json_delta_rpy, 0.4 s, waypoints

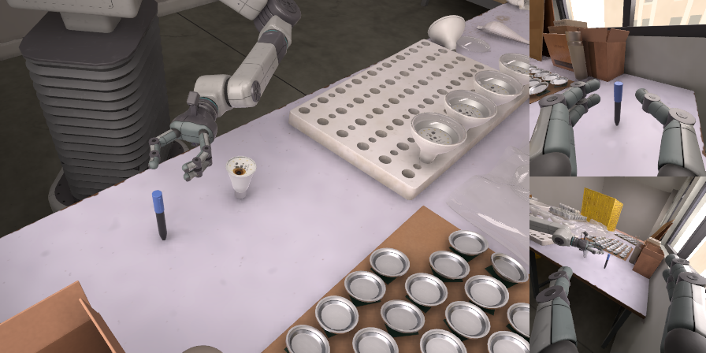R 509 -67 316, 41 91 -7, 85 -36 39, 126, tips 0 -75 146, 12 74 147, -12 74 147. L 639 384 140, 98 -20 -7, -20 -98 -2, 50, tips 0 34 146, 12 -33 146, -12 -33 147. Camera 1251 566 709, -73 -1 -68, -7 100 6

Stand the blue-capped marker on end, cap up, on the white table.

{"right": {"position": {"x": 1.0, "y": -0.4, "z": -0.3}}, "left": {"position": {"x": -14.0, "y": 1.0, "z": 30.0}, "rotation": {"roll": 1.1, "pitch": 3.7, "yaw": -0.1}, "grip": 0.42, "thumb": {"thumb_x": 0.0, "thumb_y": 1.6, "thumb_z": 0.0}, "index": {"index_x": 0.0, "index_y": -1.8, "index_z": -0.1}, "middle": {"middle_x": 0.0, "middle_y": -1.9, "middle_z": -0.1}}}
